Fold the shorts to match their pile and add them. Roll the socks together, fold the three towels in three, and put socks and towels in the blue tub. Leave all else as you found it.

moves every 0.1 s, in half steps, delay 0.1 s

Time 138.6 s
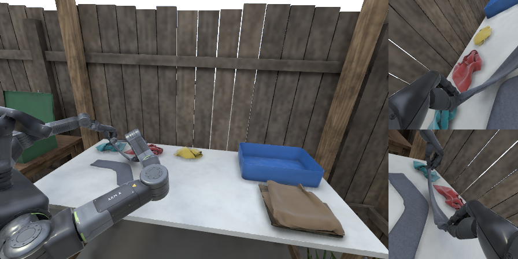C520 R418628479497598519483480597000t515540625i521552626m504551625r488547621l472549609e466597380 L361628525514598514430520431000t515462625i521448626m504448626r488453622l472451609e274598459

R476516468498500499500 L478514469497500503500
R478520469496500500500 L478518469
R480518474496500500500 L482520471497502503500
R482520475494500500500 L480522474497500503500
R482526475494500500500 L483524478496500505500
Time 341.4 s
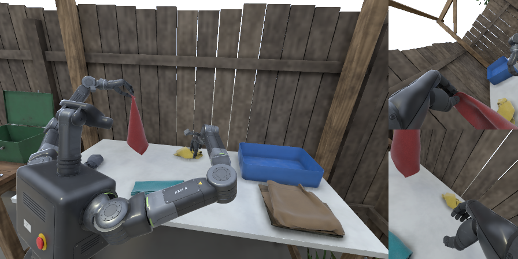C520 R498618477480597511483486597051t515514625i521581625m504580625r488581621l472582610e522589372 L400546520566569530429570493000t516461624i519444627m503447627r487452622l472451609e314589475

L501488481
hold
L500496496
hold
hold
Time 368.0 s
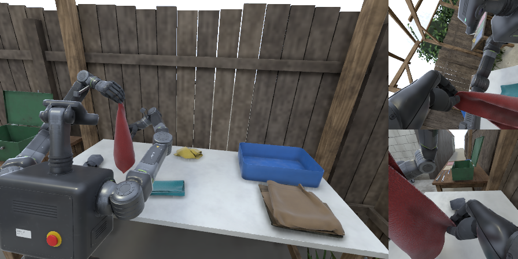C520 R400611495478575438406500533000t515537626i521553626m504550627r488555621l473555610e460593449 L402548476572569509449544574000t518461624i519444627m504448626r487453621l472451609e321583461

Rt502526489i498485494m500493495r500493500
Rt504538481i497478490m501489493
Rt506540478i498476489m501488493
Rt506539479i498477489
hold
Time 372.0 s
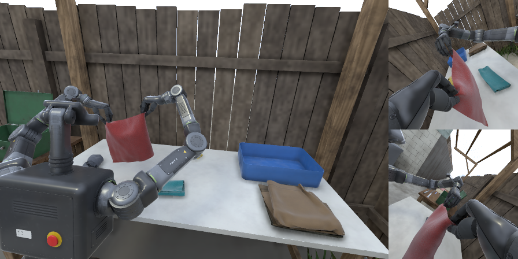C520 R428565484450586507414450506000t515540625i521552626m505550626r488547621l472549609e498583427 L376582488533594490407531481000t516461625i519445627m504448626r487453621l472451609e291592452

R468464482521486507500 L501534507478490506500
R466464484521486507500 L503536508478488506500
R463466485522486505500 L504536510480488507500
R459466485522486505500 L504536510480488507500
R457466484521486507500 L503536508480490507500
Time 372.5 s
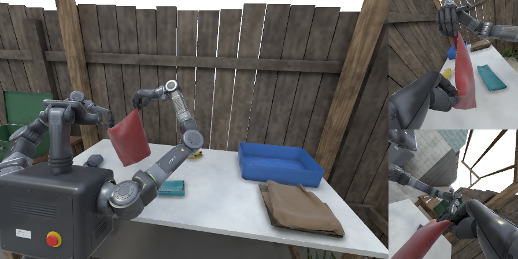C520 R419556481445582516417447485000t515540625i521552626m505550626r488547621l472549609e493581430 L377591490530592475408521467000t516462625i519445627m504448626r487453621l472451609e292594453

R453468483521486507500 L503536508481490505500
R454470485519486506500e467498521 L504534506482490506500
R454472485517486505500e465498522 L506534507482490506500
R464478487514490504500 L504528506487492505500
R472482488512494503500 L503522503490494504500
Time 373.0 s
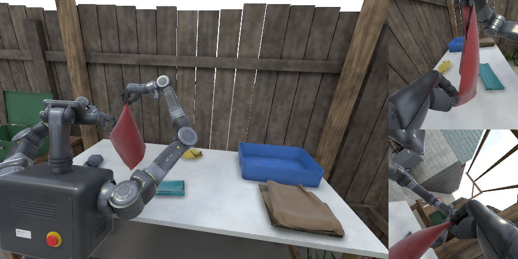C520 R408550478439576522422447468000t515541625i521552626m505550626r488547621l472549609e486580435 L378600492528589463410511457000t516462625i519445627m504448626r487453621l472451609e293597454

R486486492507496503500 L502510501495496502500
hold
hold
hold
hold
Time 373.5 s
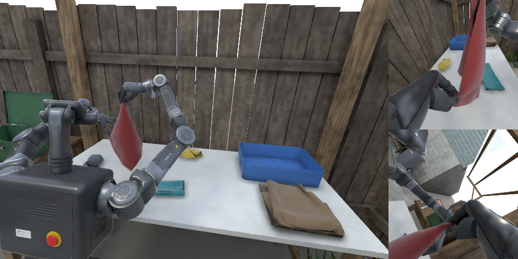C520 R406549478438575524423447464000t515541625i521552626m505550626r488547621l472549609e485579435 L378601493528588461411509455000t515462625i519445627m504448627r487453621l472451609e293598454

hold
hold
hold
hold
L498502499t503474488i501519492m501509495r500499500l500499501
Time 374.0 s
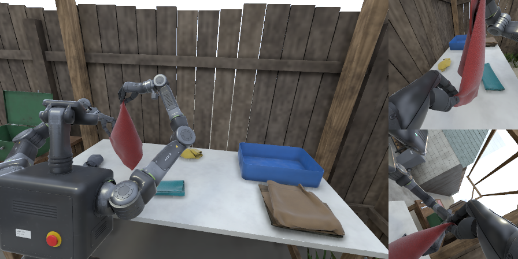C520 R406549478438575524423447465000t515541625i521552626m505550626r488547621l472549609e485579435 L378601493528588461411509455000t515462625i519445627m504448627r487453621l472451609e293598454

Lt501490495i502505498m500497498r499488502l497490502
L496500498t500514500i503484500m500478501r499477502l498475502
L496500500t500524500i504479499m500475499r499469501l500473500
Lt500528500i502475498m501481499r501479499l502480499
L498496499t500516500i501485499m501489498
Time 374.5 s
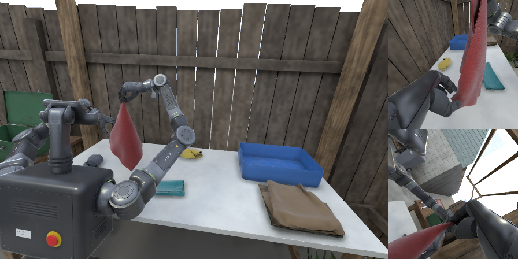C520 R406548478438575524423447465000t515541625i522552626m505550626r488547621l472549609e485579435 L377602493528588461411509455041t515481624i521426625m504424626r486423623l471423610e293598454

Lm500496500r501496498l502494499
L498496499i500499500
L496500505497500501500t500499500
L491502511496498500500
L488506519496498500500
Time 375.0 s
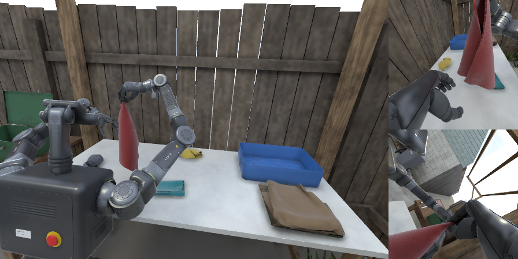C520 R406548478438575523423447465000t515541625i522552626m505550626r488547621l472549609e485579435 L376602494528587460411508455052t515487624i521420625m504420626r487419621l473418609e293598454

L486506524494496500500
L484508528493496501500
L481508531490496502500e516494509
L480508533490496502500
R502498496 L481508531491496501500
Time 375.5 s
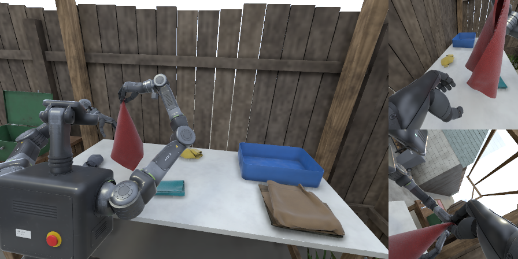C520 R406548478438575523423447465000t515541625i522552626m505550626r488547621l472549609e485579435 L372604501528585455412504452052t515487624i521420625m504420626r487419621l473418609e295598455

L481508529493496501500
L484508528493498501500
L487504521495498502500
L491504516496498500500
L495500507
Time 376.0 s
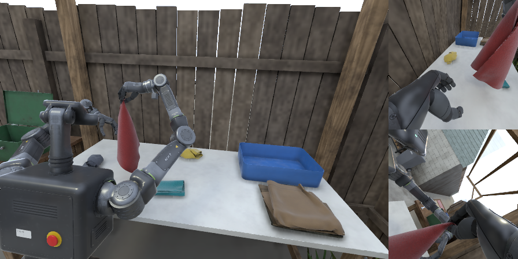C520 R406548478438575523423447465000t515541625i522552626m505550626r488547621l472549609e485579435 L367606509529582451414500449052t515487624i521420625m504420626r487419621l473418609e300598458

hold
hold
hold
hold
hold
